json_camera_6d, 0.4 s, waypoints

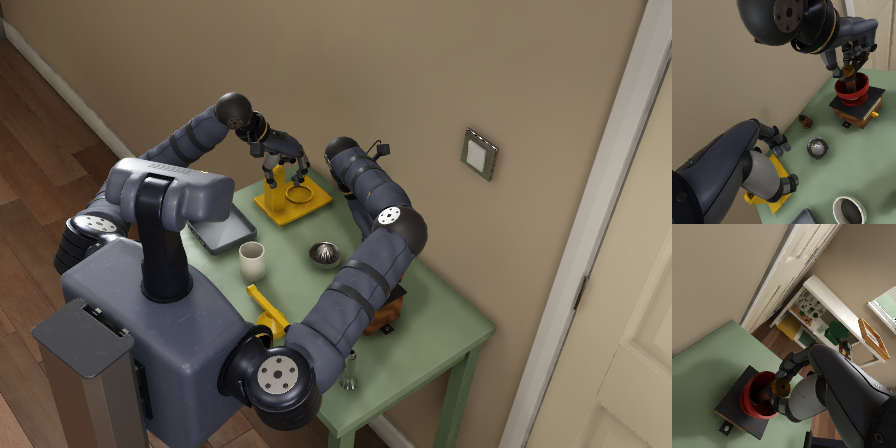R 87 52 1774, -5 73 68, 69 52 -50, 23, tips 15 27 124, 24 65 125, 7 67 126, -10 40 66, -21 40 59. L -111 -93 1837, -6 73 68, -94 20 -29, 35, tips 15 -22 124, 24 -72 125, 6 -72 125, -10 -40 66, -21 -39 59. Base. Camera 1449, 5 -73 -68
{"right": {"position": [0.087, 0.052, 1.774], "rotation": [0.723, -0.445, 0.529, 0.689, 0.522, -0.503], "gripper": 0.023, "thumb": [0.015, 0.027, 0.124], "index": [0.024, 0.065, 0.125], "middle": [0.007, 0.067, 0.126], "ring": [-0.010, 0.040, 0.066], "little": [-0.021, 0.040, 0.059]}, "left": {"position": [-0.111, -0.093, 1.837], "rotation": [0.346, 0.655, -0.672, -0.937, 0.198, -0.289], "gripper": 0.035, "thumb": [0.015, -0.022, 0.124], "index": [0.024, -0.072, 0.125], "middle": [0.006, -0.072, 0.125], "ring": [-0.010, -0.040, 0.066], "little": [-0.021, -0.039, 0.059]}, "base": [0.000, 0.000, 0.000]}

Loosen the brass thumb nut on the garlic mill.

{"right": {"position": [0.086, 0.052, 1.774], "rotation": [0.443, -0.597, 0.669, 0.895, 0.336, -0.293], "gripper": 0.005, "thumb": [0.018, 0.052, 0.116], "index": [0.021, 0.052, 0.121], "middle": [0.006, 0.054, 0.120], "ring": [-0.010, 0.040, 0.061], "little": [-0.020, 0.040, 0.056]}, "left": {"position": [-0.111, -0.093, 1.836], "rotation": [0.346, 0.654, -0.672, -0.937, 0.198, -0.289], "gripper": 0.034, "thumb": [0.015, -0.023, 0.124], "index": [0.024, -0.072, 0.125], "middle": [0.006, -0.072, 0.125], "ring": [-0.010, -0.040, 0.065], "little": [-0.021, -0.039, 0.060]}, "base": [0.000, 0.000, 0.000]}
